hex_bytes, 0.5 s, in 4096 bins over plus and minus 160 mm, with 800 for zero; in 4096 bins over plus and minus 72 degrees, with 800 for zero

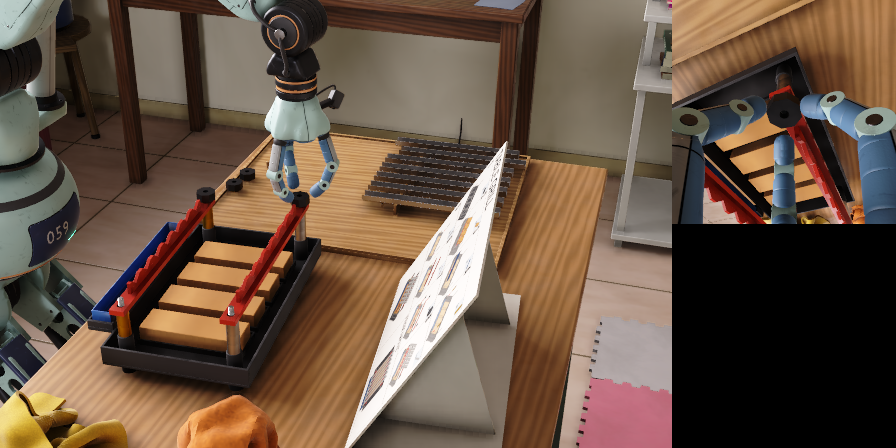R -60 658 1305, 0 100 -1, 36 0 -93, 32, tips 0 -24 147, 22 11 147, -21 12 147. Base. Camera 1585, 0 48 87, 100 1 0

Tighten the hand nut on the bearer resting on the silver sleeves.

8007F98AF800800800C29800800800800800800800800800800800800
